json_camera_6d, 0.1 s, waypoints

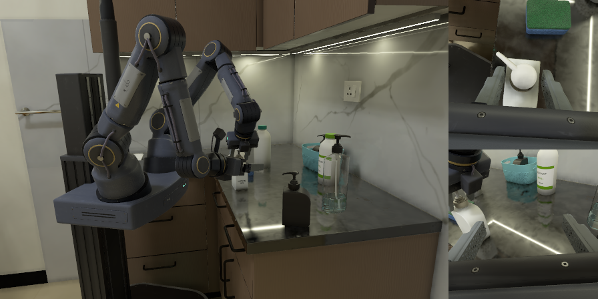R 65 45 927, 65 2 76, 75 13 -65, 101. L 57 29 1155, -9 68 73, 98 -6 18, 48. Base. Camera 411, -3 -97 -22
{"right": {"position": [0.065, 0.045, 0.927], "rotation": [0.113, -0.991, -0.067, 0.749, 0.129, -0.650], "gripper": 0.101}, "left": {"position": [0.057, 0.029, 1.155], "rotation": [-0.168, -0.735, 0.657, 0.981, -0.062, 0.182], "gripper": 0.048}, "base": [0.000, 0.000, 0.000]}

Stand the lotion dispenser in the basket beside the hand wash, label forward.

{"right": {"position": [0.065, 0.045, 0.927], "rotation": [0.109, -0.991, -0.072, 0.755, 0.129, -0.643], "gripper": 0.101}, "left": {"position": [0.057, 0.029, 1.155], "rotation": [-0.175, -0.733, 0.657, 0.980, -0.069, 0.184], "gripper": 0.008}, "base": [0.000, 0.000, 0.000]}
